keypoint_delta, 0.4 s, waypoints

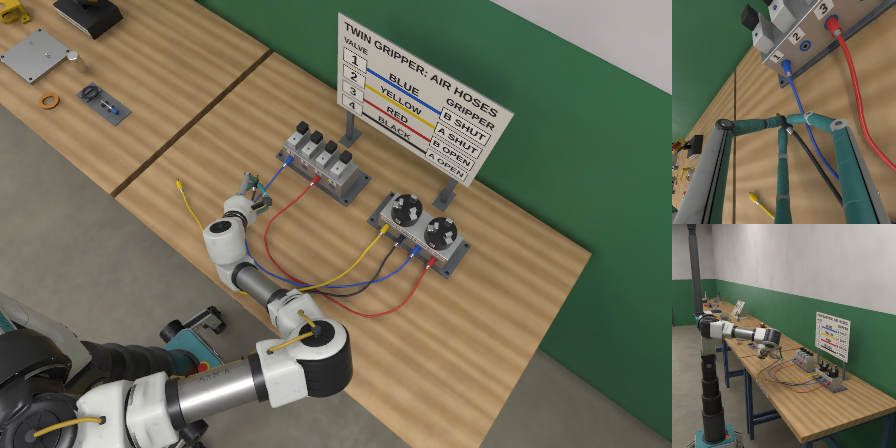R -217 1047 548, 6 61 79, -6 79 -61, 10, tips 0 -9 198, 11 4 198, -12 4 199. Camera 1998, 0 92 38, 100 -1 0

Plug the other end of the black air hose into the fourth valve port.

R585499469571508475563492490t500504499i489496496m512495496
